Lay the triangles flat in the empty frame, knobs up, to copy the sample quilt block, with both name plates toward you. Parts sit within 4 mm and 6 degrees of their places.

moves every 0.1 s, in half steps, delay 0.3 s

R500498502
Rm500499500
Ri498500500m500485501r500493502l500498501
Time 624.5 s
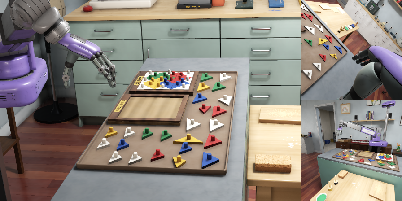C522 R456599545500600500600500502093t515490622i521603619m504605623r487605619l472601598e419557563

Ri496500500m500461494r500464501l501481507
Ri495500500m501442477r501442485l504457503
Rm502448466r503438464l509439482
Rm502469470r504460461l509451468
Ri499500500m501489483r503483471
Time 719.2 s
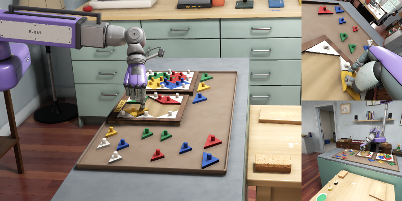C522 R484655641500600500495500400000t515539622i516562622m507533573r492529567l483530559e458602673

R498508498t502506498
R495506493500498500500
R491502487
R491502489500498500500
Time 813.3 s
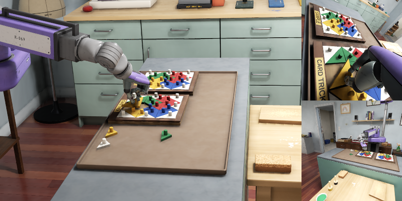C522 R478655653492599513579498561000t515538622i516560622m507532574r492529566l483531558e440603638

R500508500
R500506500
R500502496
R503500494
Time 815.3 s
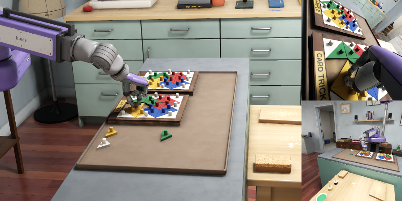C522 R478658652500600500581500559000t515537623i516562622m507533574r492529567l483531559e436604644

R498490498t500492500i499506501m500500504r500500503l500500502
R500476500i499505500m500501507r500501506
R498464498500498502500t500495499i499502500m500502508r500501506l499501508
R492466483500496502500i500499500m500502507r500502506
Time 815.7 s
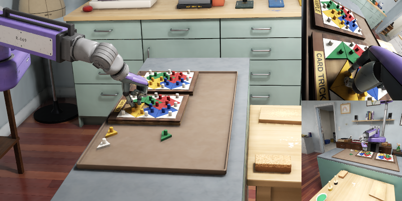C522 R478657652501600500581499559000t515534623i516565623m507533575r492529568l483531559e435604644

R484476462500494500500r500502505l499501507
R476488435500490498500m499501503l500501505
R468496415500486500500m499501502
R461500402500484500500m500501502
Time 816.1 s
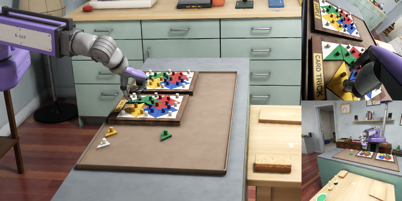C522 R476651648500600500579500561007t515529622i515566623m507535584r492531576l482532567e435599640

R456500393500482500500l500500501
R454500389500482502500l500500501
R456500389500482502500
R458500391498482502500
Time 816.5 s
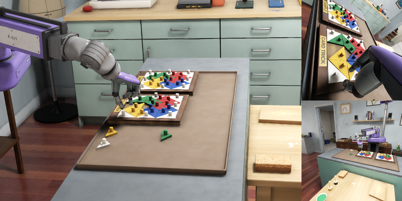C522 R469651628501600501571499570008t515529622i515566623m506536586r492532578l482532570e432599622

R458500393498484502500
R461508404500484502500
R468518420500486502500
R477524444498490500500
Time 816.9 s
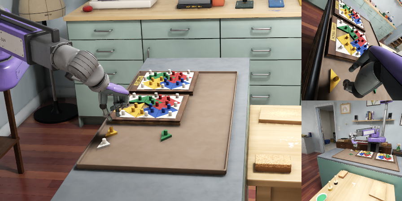C522 R460651605500600500562499578008t515529622i515566623m507536587r492532578l482532570e429599599

R487526465498494500500
R493516485
R498504496
hold
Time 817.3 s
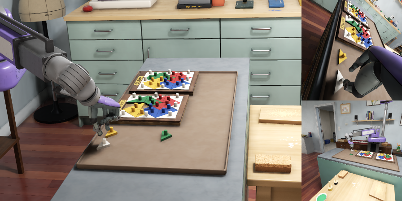C522 R455656592501600501556499583008t515529622i515566623m507536587r492532578l482532570e427603586

hold
R498512504t500503500i500496499
R498524504t500504500i500495499
R500522504t500504500i500497499
R500514502t500504500i500502500
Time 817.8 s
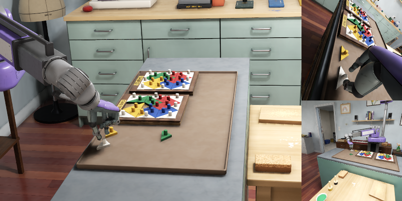C522 R455657591500600500556500583008t515529622i515566623m507536587r492532578l482532570e427604586

Rt500504500
Rt500504500i499504501
Rt500504500i499507501
R500500500t500503500
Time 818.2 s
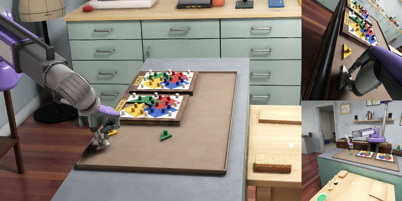C522 R455661592500600500556500583001t515534622i516563622m507536587r492532578l482532570e427607586

Rt500504500
R500502502
Rt499503500
Rt499503500
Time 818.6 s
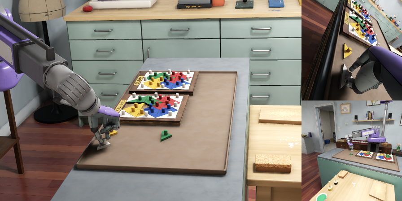C522 R455661591500600500556500583000t515538622i515570623m507536587r492532578l482532570e427608586

R498498500t500504500
hold
Rt500502499i501494500
Rt500504498i501491499m500498497r500499497l501500498
Rt500504499i501494499m500499500r499500500l500500501
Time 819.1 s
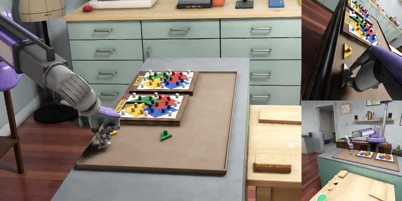C522 R455661591500600500556500583000t515540623i515570623m506537587r492532578l482532570e427608586

Rt500502500i500498500
Rt500504498i500497500m500499499r499500500l500500501
Rt501508496i501493499m500498496r500499496l501500497
Rl502499496
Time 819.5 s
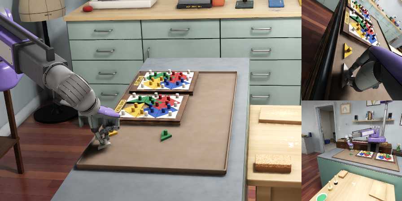C522 R455661591500600500556500583000t515540623i516565622m506537587r491531578l482532570e427608586

Rt500509497m500498496r501499496
Rm500498496r500499496l502500496
Rm500498496r500499496l502500496
Rm500498496r500499496
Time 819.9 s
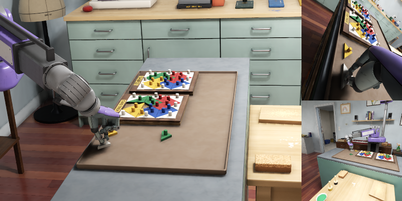C522 R455661591500600500556500583000t516540622i516563622m506536584r491530575l482531567e427608586

R500490500m500498496r500499496l501500497
R500478502
R501464506m501499496r500499496l500500498
R503452512
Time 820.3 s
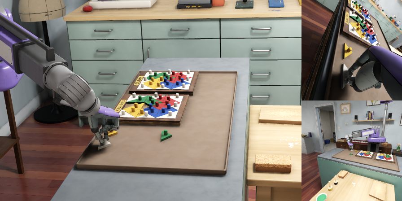C522 R455661591500600500556500583000t515540622i516563622m506535582r492529571l484531562e427607586

R507452533t501509497m500499496r500500496l500500499
R513458557
R522474588500502502500m500499496
R529488613t501508497m500499496r500501498
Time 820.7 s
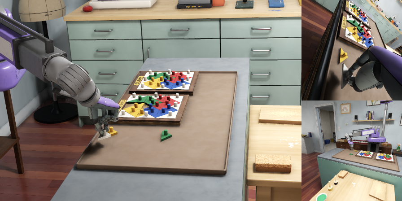C522 R456652594500600500556500583000t515540622i516563622m507534579r492529568l483531560e428600589

R532498630
R531500634m500499496r500501498
R529500631502502498500
R531500634
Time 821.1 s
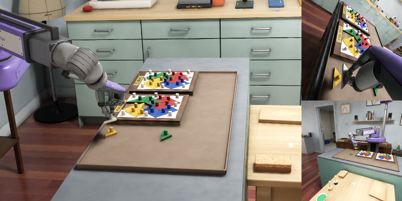C522 R461649617499600499556501583000t516541622i516563622m506534575r492529566l483531559e431597610

R530500622
R526500603
R518502580
R513506555
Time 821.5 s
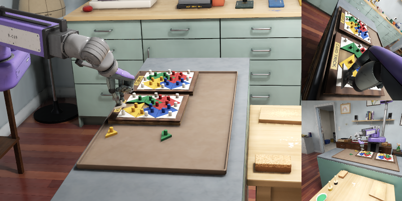C522 R467649644499600499557501582000t516541622i516563622m506533573r492530566l483531559e434597633

R507520531
R503536514
R502532504500502500500
hold
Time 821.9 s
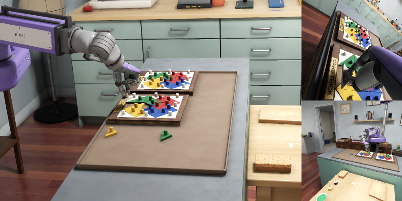C522 R470651657499600500557501582000t516541622i516563622m506533573r492530566l483531559e435598644

R498502500
hold
hold
R500500498500498498500
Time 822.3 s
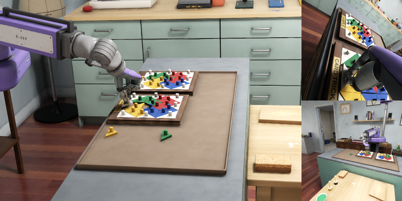C522 R470655658499600500558501582000t516541622i516563622m506533573r492530566l483531559e435602644

R498500498
R498504498500498500500
R498508498
R498510498
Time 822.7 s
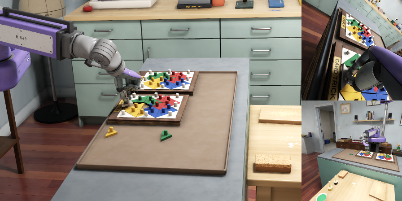C522 R470656658500600500557500582000t516541622i516563622m506533573r492530566l483531559e435602644

R498508500
R498506500
R496504498
hold
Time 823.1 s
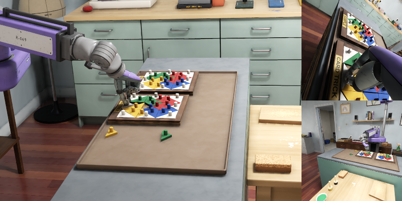C522 R470658657500600500557500582000t516541622i516563622m506533573r492530566l483531559e435604644

R498502498
hold
R498502500
hold
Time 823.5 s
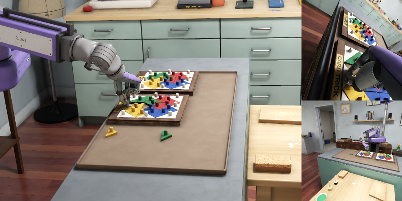C522 R470658657500600500557500582000t516541622i516563622m506533573r492530566l483531559e435604644

hold
R500498500
R500496500t501503499i500498500r500500499
Rt500499500i500501500r500500501
R498500500r499500500
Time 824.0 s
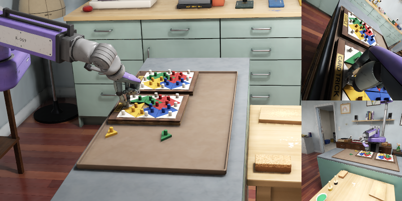C522 R470659657500600500557500582000t515541622i516563622m506533573r492530566l483531559e435604644

R498500500t500499500i500501500r500500499
Ri500501500r500500499
R500496500t500498500i500502500
R500490502t500494500i500505501m500500502r500500501l500500502
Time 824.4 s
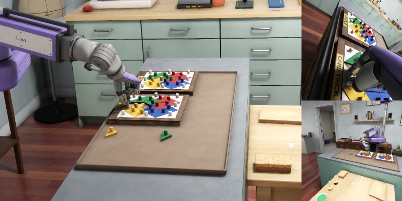C522 R470658657500600500557500582000t515539622i516564623m506533573r492530567l483531559e435604644

R500476502t500491500m500501507r499500503
R500464498i499503500m500502506l500499506
R494466477500496500500i499500500m500503506r499500503l500501508
R487476450502494500500i500498500m500503505r500501503l500501505
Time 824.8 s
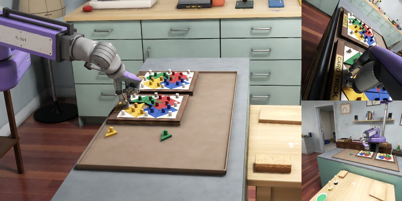C522 R470656657500600500557500582002t515534622i516568623m506533575r492530568l483531560e435602644

R480488420502490500500t500499500i500497500m500501503r500501503l500502505
R474496397500484500500m500501503r500501503l500502505
R470500378500482500500m500500505r499501503l501501504
R468502372500482500500r499501503l501501502
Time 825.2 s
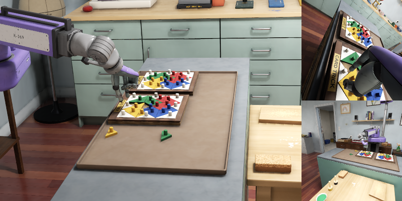C522 R467651648500600501553500585007t515530622i515568623m506536582r492530573l482531566e435599635

R471508383498482500500l501500502
R475518401498484502500r500500502
R483526430498490502500
R490526457498494502500
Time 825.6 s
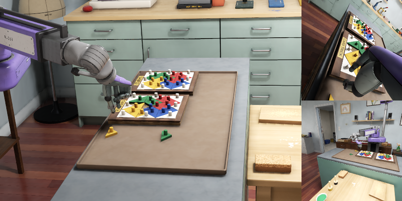C522 R462652622501600501541499591007t515529622i515566623m506536587r491532577l482532570e434599612

R494516479
R497504494500498500500
hold
hold
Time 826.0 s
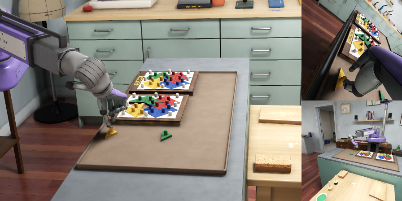C522 R459656612500600500536500593007t515529622i515566623m506536587r491532579l482532571e435603602

R500512502t500502500i500498500
R502526502t500506499i501495499
R500524502i501495499
R500514500t500505500
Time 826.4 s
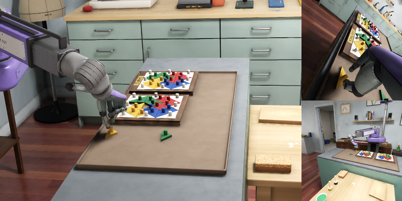C522 R459657611500600500536500593007t515530622i515566623m506536587r491532579l482532571e435604602

Rt500503500i500502500
Rt500503501i499504501
Rt500504500
R500500502t500504500
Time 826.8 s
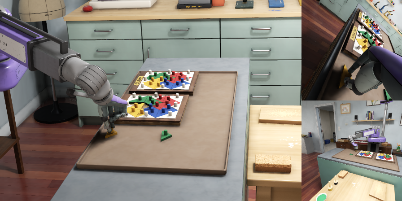C522 R459661612500600501536499593000t515535622i516562622m506536587r491532579l482532571e435607602

Rt499505500i500498500
R498502500t500505500i501496500
Ri501495499
Rt500504498i500498500r500500499
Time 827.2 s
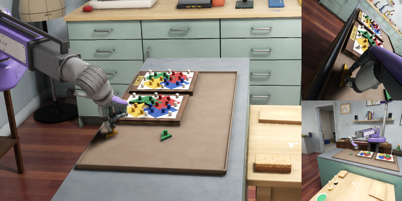C522 R459661612500600500536500593000t515539622i515565623m506536587r491532579l482532571e435608602

Rt500508496i500494499m500498496r500499496l501500498
Rt501509496i501493499l502499496
R500496502m500498496r500499496
R500486502t500509497m500498496r500499496l502499496
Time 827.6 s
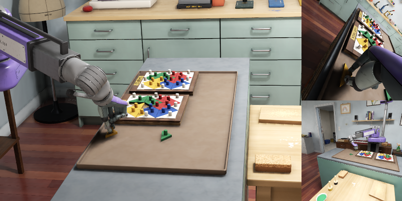C522 R459662612500600500536500593000t515540622i516563622m506537587r491532578l482532571e435608602

R500474502m500498496r500499496l502499496
R504460504m500498496r500499496
R509450513m500498496r500499496l501500497
R519454532498502500500
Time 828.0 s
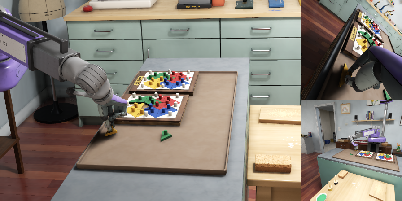C522 R459659612500600500536500593000t515540622i516562622m506535584r492530573l483530565e435606602

R533464553m500499496r500499496l501500498
R551480577496504498500m501499496r500499496l501501498
R565492597494504495500
R568498605492506495500t501509497m500499496r500500497l500501499
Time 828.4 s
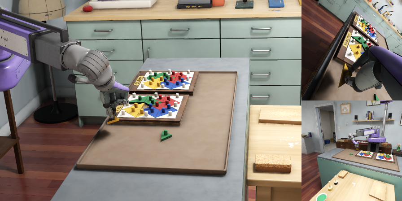C522 R463650618500600499537501593000t515540622i516562622m506534581r492529570l483530562e438598608

R566500605491506493500
R561500596489504491500m500499496r500500497
R549500579489502491500m500499496l501500500
R536504560493502493500
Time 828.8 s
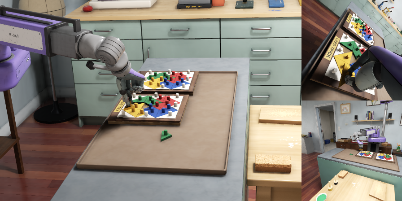C522 R477649639503600493540505591000t515540622i516562622m506534577r492529567l483531559e447596629

R524512539496502496500
R514522519
R505530509
R502520504
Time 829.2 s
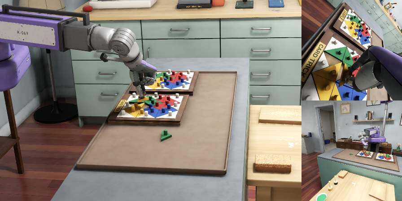C522 R486650652507599487542509590000t515540622i516562622m506533574r492529566l483531559e451596643

hold
R498500500
hold
hold
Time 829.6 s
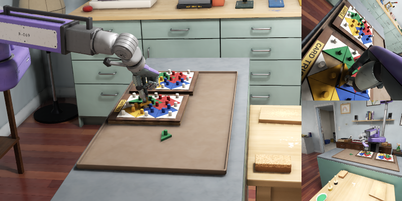C522 R487654654507599487542509590000t515540622i516562622m506533574r492528566l483531559e452599644

hold
R498498498500502498500
R498500496
R498504498
R498506500
